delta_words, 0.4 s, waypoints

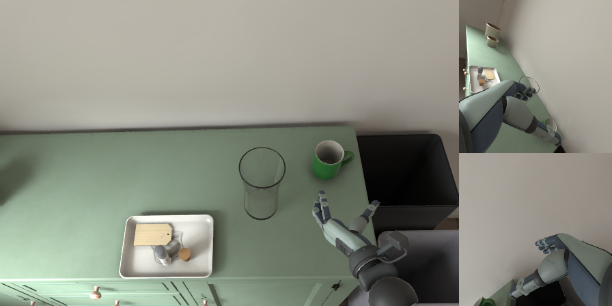R 664 862 391, -86 -1 51, 51 7 86, 81, tips 13 -10 103, 18 89 104, 3 90 105, -11 90 102. L 186 717 315, 35 25 90, 93 -23 -30, 81, tips 13 10 103, 18 -89 104, 3 -89 105, -11 -90 102. Camera 1050, -5 86 51, 100 5 0

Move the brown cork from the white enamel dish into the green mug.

R down 4 tipaway 0 L down 3 tipaway 0
